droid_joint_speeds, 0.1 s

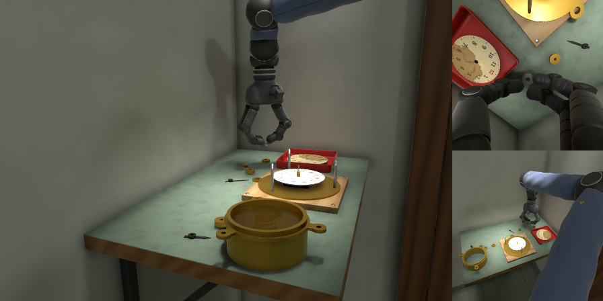R joints 120 12 -122 79 -71 32 64, 889 -29 72, 1 0 -100, -1 100 0, 8, tips 0 -18 159, 15 17 161, -15 9 159. Torso joints 450. Base. Camera 41 374 279, 92 -31 -23, -33 -94 -3

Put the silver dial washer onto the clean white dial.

[0.20, 0.26, 0.24, 0.73, -0.04, -0.11, 0.47, 1.00, 0.000, 0.000, 0.000, 0.000, 0.000, 0.000, 0.000, 0.000, 0.000, -0.001, 0.000, 0.000, 0.00]
